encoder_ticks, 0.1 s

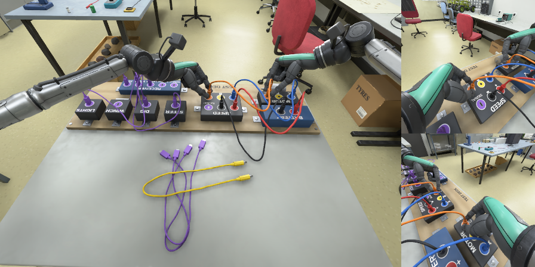R joints 76 46 -58 64 110 -70 -14, 619 -213 62, -30 47 -83, 85 53 -1, 4, tips 14 32 125, 16 57 127, 6 45 63, -10 43 56, -22 42 51. L joints 81 36 -76 87 82 -40 42, 608 -16 59, -15 -60 -78, -96 28 -3, 2, tips 18 -35 125, 22 -60 127, 6 -45 62, -10 -43 56, -22 -42 51. Torso joints 198. Base. Head 0 40. Camera 162 0 400, 64 0 -77, 0 -100 0
2917,2572,1392,2780,3300,1256,1893,4,14,32,125,16,57,127,6,45,63,-10,43,56,-22,42,51,2975,2458,1186,3039,2981,1596,2529,2,18,-35,125,22,-60,127,6,-45,62,-10,-43,56,-22,-42,51,198,0,0,2048,2048,2502

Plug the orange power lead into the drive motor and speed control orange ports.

2921,2580,1387,2803,3281,1265,1896,8,14,28,124,15,63,126,6,45,64,-10,42,57,-21,42,51,2994,2451,1172,3046,2945,1574,2558,6,17,-31,124,22,-64,126,6,-44,64,-10,-43,57,-21,-42,51,198,0,0,2048,2050,2501
